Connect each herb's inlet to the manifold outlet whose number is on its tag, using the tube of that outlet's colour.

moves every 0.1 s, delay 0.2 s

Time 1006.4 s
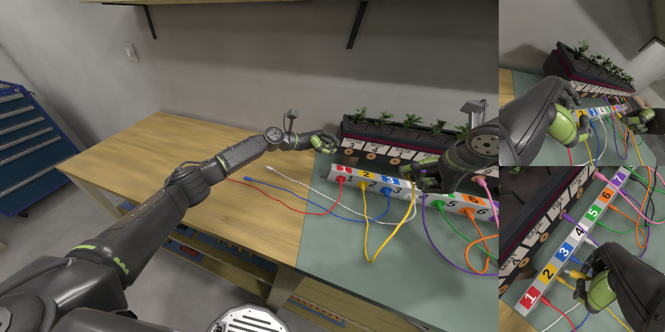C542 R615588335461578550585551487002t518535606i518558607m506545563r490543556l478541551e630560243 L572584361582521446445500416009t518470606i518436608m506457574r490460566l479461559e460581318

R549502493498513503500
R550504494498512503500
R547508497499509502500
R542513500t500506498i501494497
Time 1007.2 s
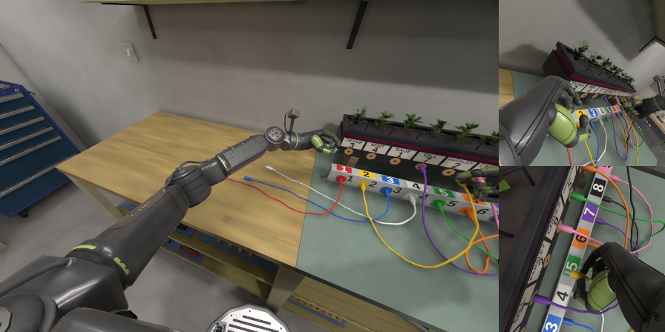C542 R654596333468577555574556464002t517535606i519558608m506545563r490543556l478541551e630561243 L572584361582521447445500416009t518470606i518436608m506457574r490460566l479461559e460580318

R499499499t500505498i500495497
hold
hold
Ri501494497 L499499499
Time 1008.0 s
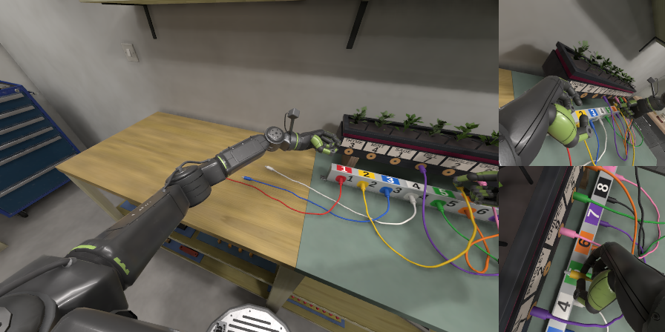C542 R655599335469577555575556464002t517535606i518558608m506545563r490543556l478541551e630561244 L572584361582521447445500416009t518470606i518436608m506457574r490460566l479461559e460580318

hold
hold
R500498507499502500500
R502498515497504501500
R502498516497504501500
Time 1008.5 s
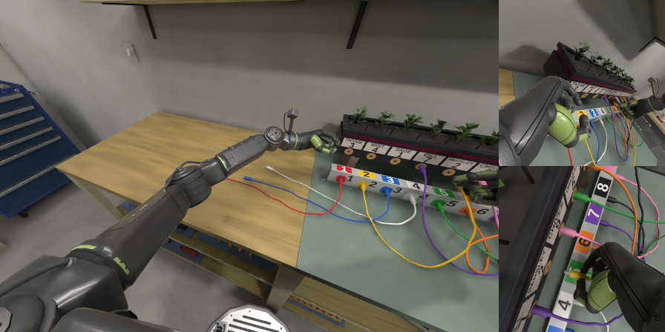C542 R655598335469577555575556464002t517535606i518558608m506545563r490543556l478541551e629561246 L572584361582521447445500416009t518470606i518436608m506457574r490460566l479461559e460580318

R502497512498503500500
R501497507
R501498504
R501498503
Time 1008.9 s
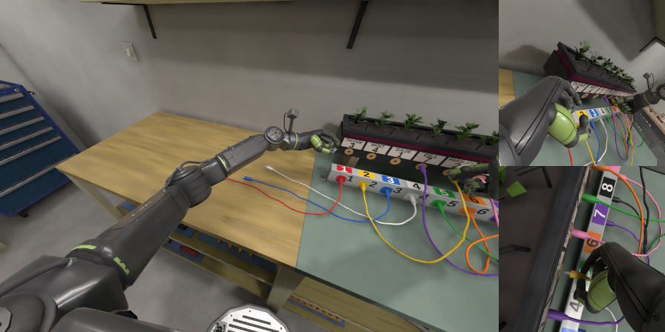C542 R657598341470579553572555458002t517535606i518558608m506545563r490543556l478541551e626560255 L572584361582521447445500416009t518470606i518436608m506457574r490460566l479461559e460580318

R500498503
hold
Ri501493496
R499499501t501506497
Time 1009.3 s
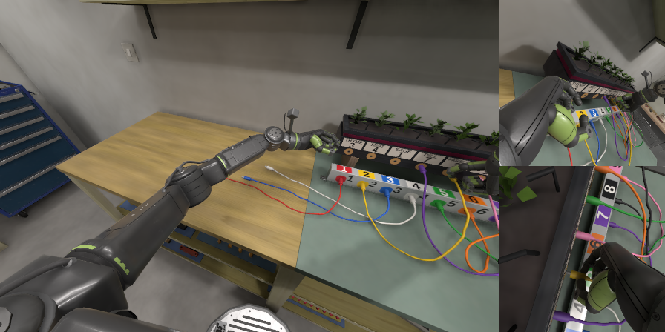C542 R658598343470579553572555458002t516535606i518558608m506545563r490543556l478541551e625560257 L572584361582521447445500416009t518470606i518436608m506457574r490460566l479461559e460580319

Rt502507497i502491495
Rt502509496i502490494
Rt502510496i502489493
Rt503517491i504483488m500500501r500500501l500500501
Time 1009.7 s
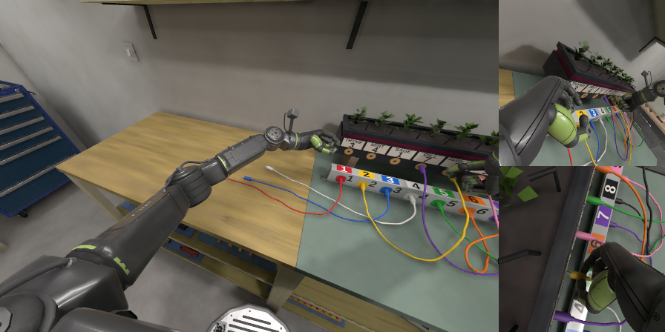C542 R658598343471579553572555458002t516535606i518558608m506545563r490543556l478541551e625560257 L572584361582521447445500416009t518470606i518436608m506457574r490460566l479461559e460580319

Rt505525484i506477482
R499498502i506476481
R500498504501500500500r500500499l501500500
R501498506502500499500m500500499
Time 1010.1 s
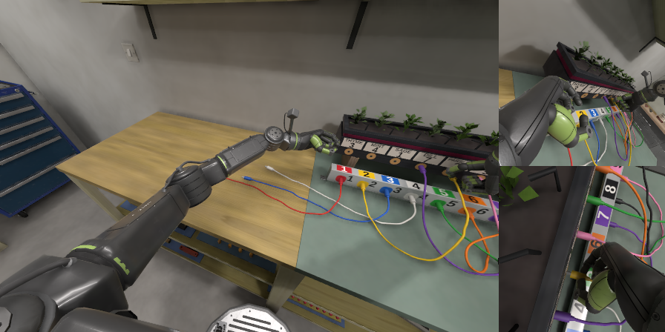C542 R658598344470579554572555458001t517535606i518558608m506545563r490543557l478541552e625560258 L572584361582521447445500416009t518470606i518436608m506457574r490460566l479461559e461580319

R501498507502501499500t504525483
R500497508503501499500
R500497509503500499500
R500497510
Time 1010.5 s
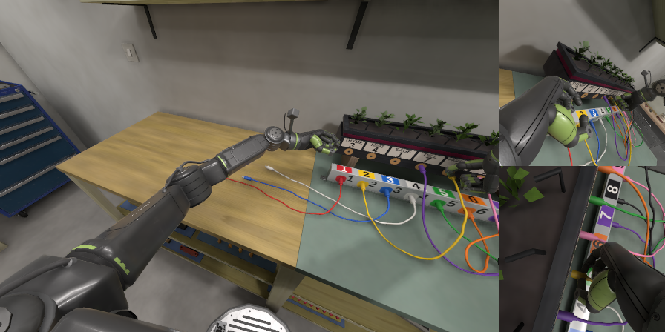C542 R658598346471578555572556458001t515536606i518558608m506545563r490543556l478542551e625561259 L572584362582521447445500416009t518470606i518436608m506457574r490460566l479461559e461580319

R500496511502499499500t507524485i506475479
R499496510
Rt508524483i506475481
R498496508502500499500
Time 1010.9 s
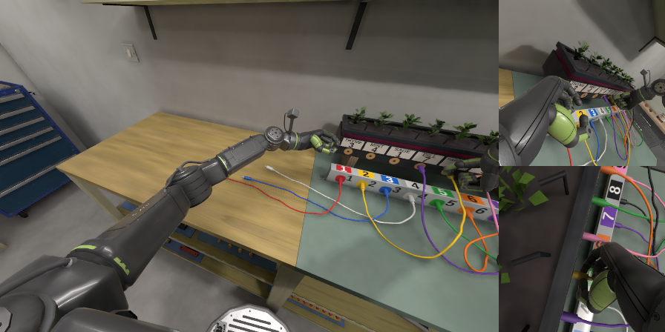C542 R659598348472578556572556459000t513537605i518559609m506545563r490543556l478542551e624561261 L572584362582521447445500416009t518470606i518436608m506457574r490460566l479461559e461580319

hold
R498496508502499500500t508522484i506476481
R498496504t504511494i503487493
R498497499t500499500i500499500
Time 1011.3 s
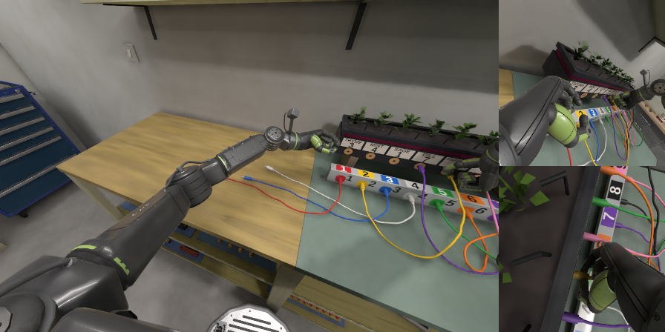C542 R659598348473578557573555459000t513538605i518560609m506545563r490543556l478542551e624561261 L572584362582521447445500416009t518470606i518436608m506457574r490460566l479461559e461581319

R498497498t499497500i499502500
R497498499t499495502i498504500
Rt500495501i499504500
Rt500497500
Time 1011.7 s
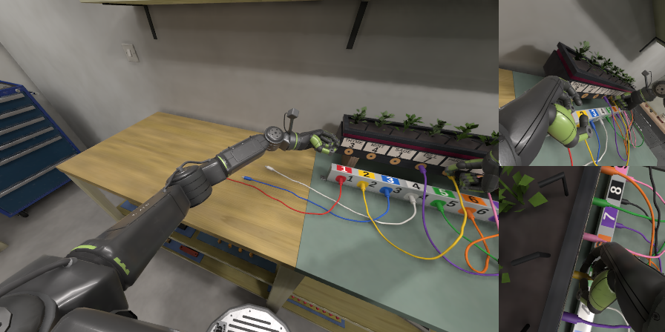C542 R659598346472577558573556460002t513536605i518561609m506545563r490543556l478542551e625561258 L572584362582521447445499416009t518470606i518436608m506457574r490460566l479461559e460580318

Rt500499499
R499498498i500501499
R501493494i500500499
R503485488t501500500m500499503r500499502l500499502
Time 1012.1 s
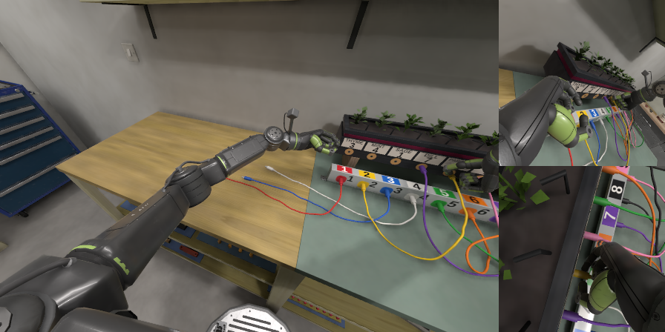C542 R658598346472577558573556461008t512532606i517565609m506545563r490543556l478542551e625561257 L572584361582521447445500416009t518470606i518436608m506457574r490460566l479461559e460580318

R502480479t503499501m500499506r500500504l500499504
R499480471t504498501r500499503l500499503
R498486476i500499500m500500506r500498506l501499505
R498494489t502499500i500499499m500500506
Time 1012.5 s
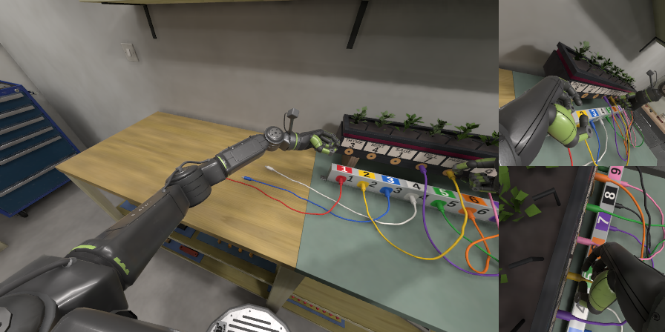C542 R660592340472577558573556461008t514532606i517565608m506544567r490542559l478540554e628559249 L572584361582521447445500416009t518470606i518436608m506457574r490460566l479461559e460580318

R498498498r500500503l501499504
Rr500500502l500500502
Rr500500502
R495494493m500500501l500500501 L491498499e493498502
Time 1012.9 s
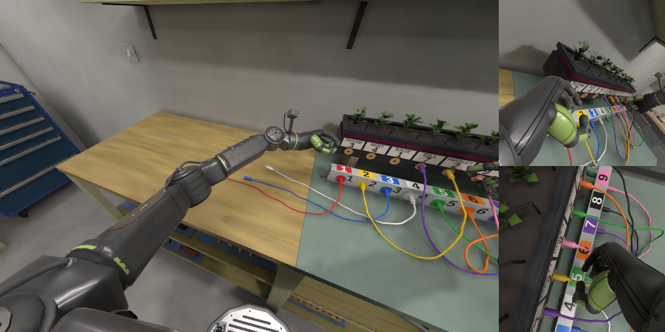C542 R659590335472577558573556461009t517530606i518564608m506544573r490541564l479539558e629559247 L572584361582521447445500416009t518470606i518436608m506457574r490460566l479461559e460580318

R491488485 L479498500e481500503
R477486486 L464498502e470503503
R459489494 L453499504e462505501
R449495502500497500500 L447499505e459506498
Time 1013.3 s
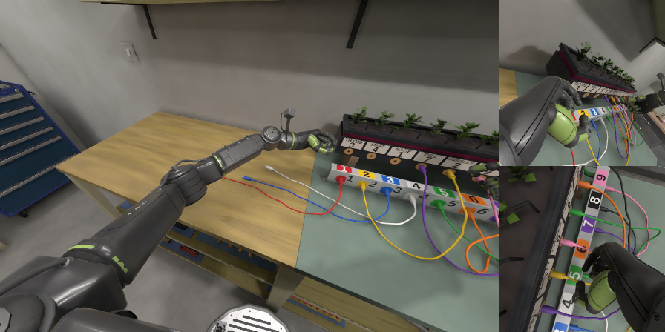C542 R655586331472577558573556461009t517530606i518564608m506544574r490541566l478539560e630559242 L563584362582521447446500416009t518470606i518436608m506457574r490460566l479461559e451581320

R448499507500493499500 L446499505e460505496
R449501509501490498500 L446499505e461504494
R450502509502487497500 L447499505e464504492
R449502510502486496500 L446499505e466503491
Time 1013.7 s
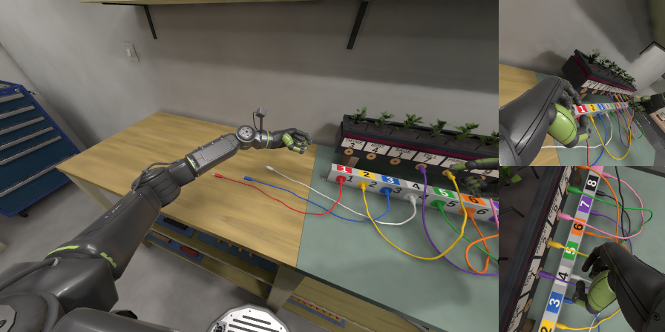C542 R636585333470577556576555466009t517530606i518564608m506544574r490541566l478539560e631560242 L544584364582521447446500416009t518470606i518436608m506457574r490460566l479461559e433583318

R450501510502486496500 L447499504e468501490
R450501510502486496500 L446499505e470500489
R450500511503486496500 L446498505e473499489
R449500511503485496500 L446499505e475499489
